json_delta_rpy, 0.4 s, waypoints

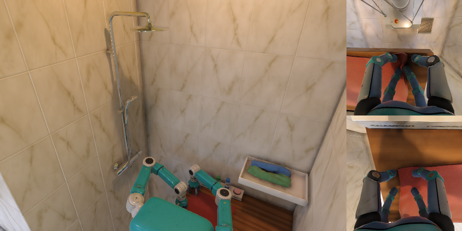R 496 68 25, 1 -1 -100, -70 -71 0, 48, tips 0 -31 123, 31 0 123, 0 31 123, -31 0 123. L 304 73 17, 0 -7 -100, -70 71 -5, 29, tips 0 29 123, 28 0 123, 0 -13 126, -5 0 122. Base. Camera -615 -357 1357, 77 42 -49, 47 -88 0

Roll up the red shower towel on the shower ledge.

{"right": {"position": {"x": -0.4, "y": -0.3, "z": -4.9}, "thumb": {"thumb_x": 0.0, "thumb_y": 0.3, "thumb_z": 0.0}, "index": {"index_x": 0.2, "index_y": 0.0, "index_z": -0.1}, "middle": {"middle_x": 0.0, "middle_y": 0.1, "middle_z": -0.1}, "ring": {"ring_x": -0.1, "ring_y": 0.0, "ring_z": -0.1}}, "left": {"position": {"x": 0.0, "y": -0.1, "z": -0.2}, "grip": 0.11, "index": {"index_x": -0.4, "index_y": 0.0, "index_z": -0.2}, "middle": {"middle_x": 0.0, "middle_y": 7.5, "middle_z": -3.0}, "ring": {"ring_x": -0.2, "ring_y": 0.0, "ring_z": -0.4}}}
